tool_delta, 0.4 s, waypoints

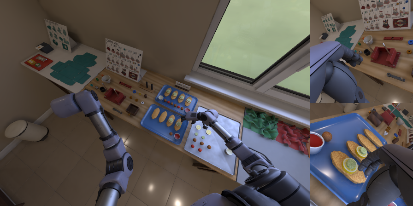R 274 844 283, 1 100 0, -95 0 32, 67, tips 15 6 124, 24 87 126, 5 87 125, -11 40 66, -27 38 60. L -340 523 270, 0 100 0, 42 0 -91, 96, tips 15 12 123, 26 -105 124, 5 -106 125, -16 -106 122, -40 -102 103. Base. Camera 913, 0 88 48, 100 0 0

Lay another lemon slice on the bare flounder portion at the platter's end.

R498386514499500489500t500500500i500500500m500500500r500500500l500500499 L500500500500500500500
